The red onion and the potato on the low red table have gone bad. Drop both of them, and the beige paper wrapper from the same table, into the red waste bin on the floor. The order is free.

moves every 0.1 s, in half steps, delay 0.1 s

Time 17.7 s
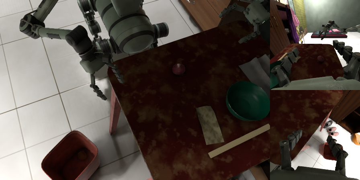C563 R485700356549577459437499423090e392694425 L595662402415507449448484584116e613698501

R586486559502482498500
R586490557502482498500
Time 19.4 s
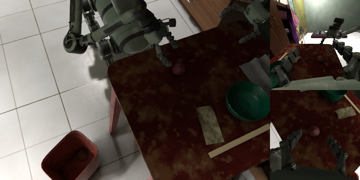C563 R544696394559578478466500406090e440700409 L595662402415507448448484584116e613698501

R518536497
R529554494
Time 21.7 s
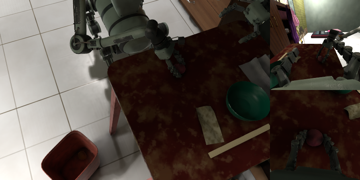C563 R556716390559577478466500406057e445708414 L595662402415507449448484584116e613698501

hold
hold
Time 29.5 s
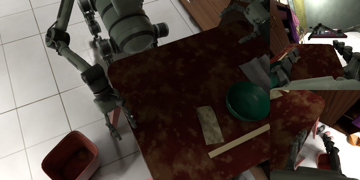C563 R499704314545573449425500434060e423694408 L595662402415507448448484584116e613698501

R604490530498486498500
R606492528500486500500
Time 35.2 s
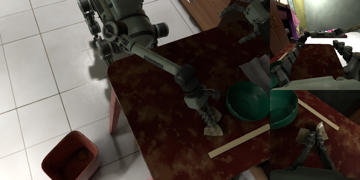C563 R581711327555571457438500422002e484680409 L595662402415507449448484584116e613698501

R470442496
R470458496
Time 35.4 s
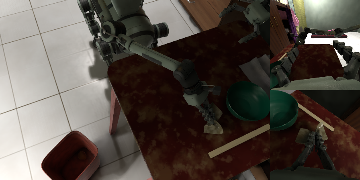C563 R578704326555571457438500421002e482678407 L595662402415507449448484584116e613698501

R478472496
R488486497
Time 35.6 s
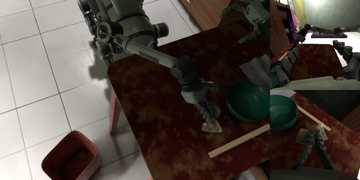C563 R575698326555571457438500422002e479678405 L595662402415507449448484584116e613698501

hold
hold
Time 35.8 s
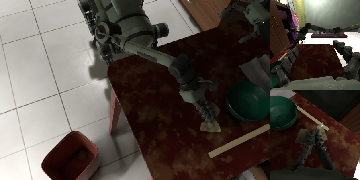C563 R574697325555571457438501422002e478677405 L595662402415507449448484584116e613698501

hold
R480500496500502500500
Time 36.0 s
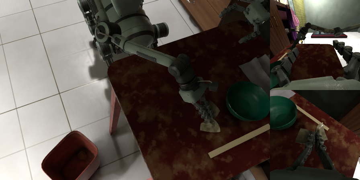C563 R573697325555572457438501422002e478677405 L595662402415507449448484584116e613698501

R457502491
R435504483500504500500
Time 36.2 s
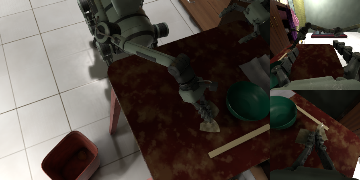C563 R572697325555572457438500422002e476678404 L595662402415507449448484584116e613698501

R419502478500506502500
R408500475500508502500
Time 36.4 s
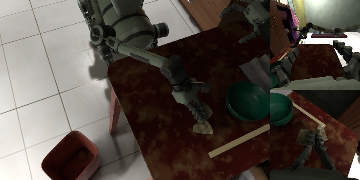C563 R567697324555571456437500422002e471681403 L595662402415507449448484584116e613698501

R400500474502508500500e434524495
R398500474502508500500
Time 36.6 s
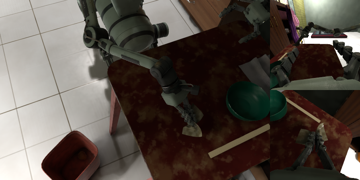C563 R554697321552572454434500425002e463683402 L595662402415507449448484584116e613698501

R398498472502510500500
R398498472502510500500
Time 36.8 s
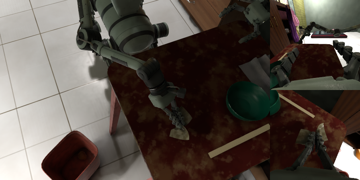C563 R543697318551572453432500427002e456686402 L595662402415507449448484584116e613698501

R398500474500510502500
R398502474500510502500
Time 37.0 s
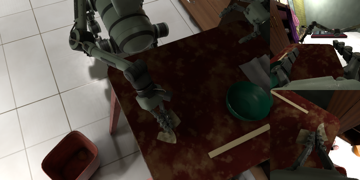C563 R532696315549572451429501430002e448687401 L595662402415507449448484584116e613698501

R398502472502510500500e443508506
R396508474502512500500e445510508
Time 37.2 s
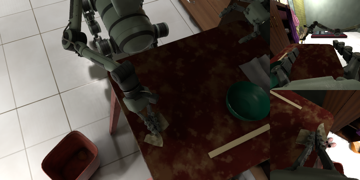C563 R520696312547572449426500432002e441687402 L595662402415507449448484584116e613698501

R398514476500512502500e445510512
R399524478500512502500
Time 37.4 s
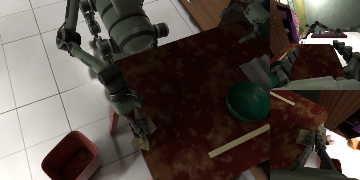C563 R509697309545572447423501436002e434689403 L595663402415507449448484584116e613698501

R403534483502512500500
R409548487502512500500
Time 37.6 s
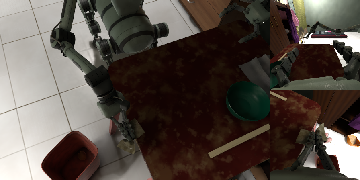C563 R497699307542572445421500439002e428690404 L595662402415507449448484584116e613698501

R415558489500512500500
R422572494500512502500
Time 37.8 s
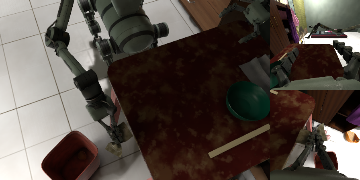C563 R487704305540573444418501443002e422692407 L595662402415507449448484584116e613698501

R428578498502514502500
R436582501502514500500
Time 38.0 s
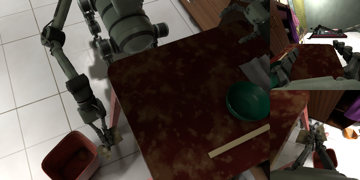C563 R478712304537573442416500446002e416695410 L595662402415507449448484584116e613698501

R438586501500512500500
R442590504500512502500e477532534
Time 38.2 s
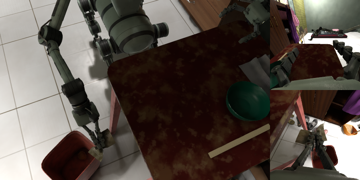C563 R471721304534573441413501451002e412697414 L595662402415507449448484584116e613698501

R442590504500512502500e483532533
R446592504502512500500
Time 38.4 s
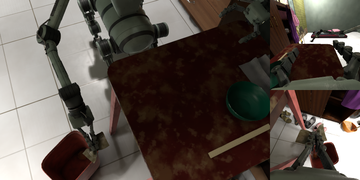C563 R464731305531573439411500455002e409701418 L595662402415507448448484584116e613698501

R444592504502512500500
R446590504500510502500
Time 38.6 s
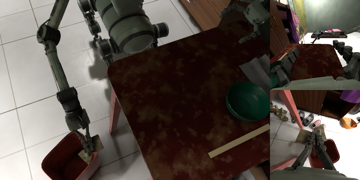C563 R458741305528574439409501459002e408704421 L595662402415507448448484584116e613698501

R446590504500510502500
R446590504500510500500
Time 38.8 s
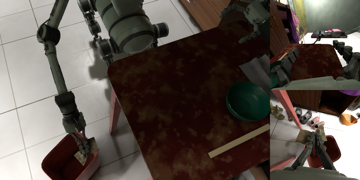C563 R452751306525574438407500462002e407706424 L595662402415507448448484584116e613698501

R443590506500510500500
R444588504502510500500
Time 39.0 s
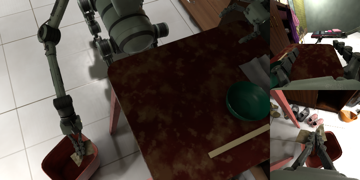C563 R446762306523574437406500466002e407708426 L595662402415507448448484584116e613698501

R444586502502510502500
R448578502500508502500
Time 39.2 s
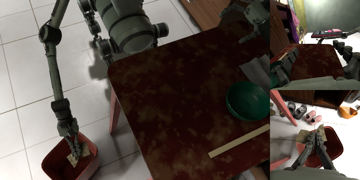C563 R439772306521574437405501469002e407710427 L595662402415507448448484584116e613698501

R454568502500506500500
R466552501500504500500
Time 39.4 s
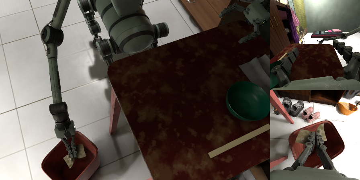C563 R433781307519575436404500472002e409711427 L595662402415507448448484584116e613698501

R476536500500504502540
R486520501500502502540
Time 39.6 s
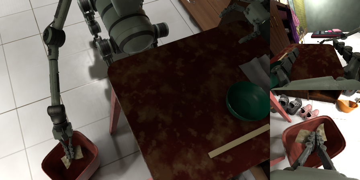C563 R429787307518574436404501473002e412711426 L595662402415507448448484584116e613698501

R496510500500502500540
R500502498500500500540
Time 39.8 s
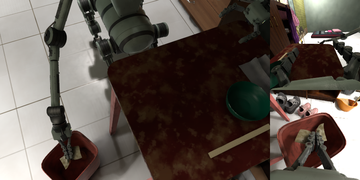C563 R427789307517575436403500474002e413711425 L595662402415507448448484584116e613698501

R500500498500500500540
R498500500500500500540
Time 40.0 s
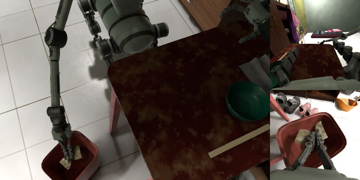C563 R428790307517574435403500474005e413711425 L595662402415507448448484584116e613698501

R500500502500500500540
R500500500500500500540
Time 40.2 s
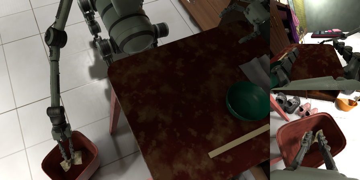C563 R427790307517574435403500474028e413711425 L595662402415507448448484584116e613698501

R500500500500500500540
R502500500500500500540
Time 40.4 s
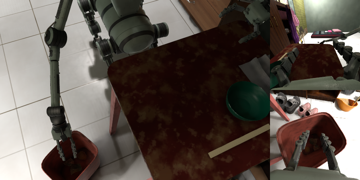C563 R427790307517574435403500474044e413711425 L595662402415507448448484584116e613698501

R500500500500500500531
hold
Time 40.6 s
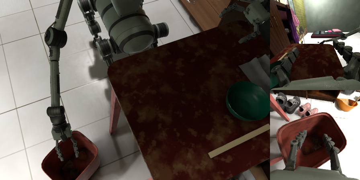C563 R427790307517574435403500474067e413711425 L595662402415507449448484584116e613698501

hold
hold
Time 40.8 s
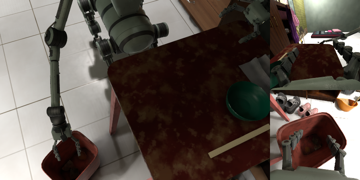C563 R427790307517574435403500474085e413711425 L595662402415507449448484584116e613698501

hold
R500482502
R500460504
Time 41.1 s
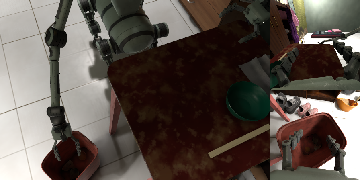C563 R427790307517574435403500474085e413711425 L595662402415507449448484584116e613698501

R498440506
R497428508e456490521
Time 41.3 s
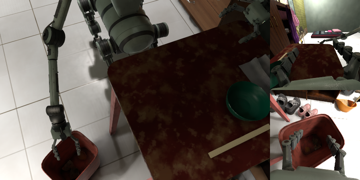C563 R427785307517574435403500475085e410711427 L595662402415507449448484584116e613698501

R497414508e454486519
R498406506
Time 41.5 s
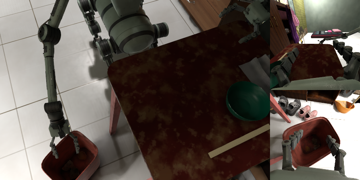C563 R427777308517574435403500475085e405710429 L595662402415507449448484584116e613698501

R498412506
R500426506
